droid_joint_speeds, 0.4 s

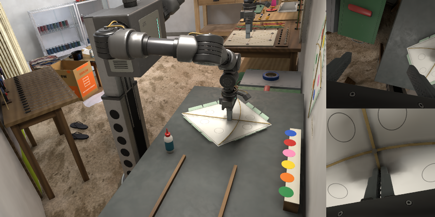R joints 86 -1 -120 84 -59 -1 0, 487 -32 13, 0 0 -100, -7 -100 0, 4. L joints 128 38 -128 99 -73 27 146, 532 342 313, 0 0 -100, 0 -100 0, 110. Torso joints 755. Base. Camera 651 -1077 713, -38 78 -50, 92 36 -14

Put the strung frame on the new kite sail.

[0.00, 0.00, 0.00, 0.00, -0.01, 0.00, 0.00, 0.85, 0.00, 0.00, 0.00, 0.00, 0.00, 0.00, 0.00, 0.00, 0.000, 0.000, 0.000, 0.000]
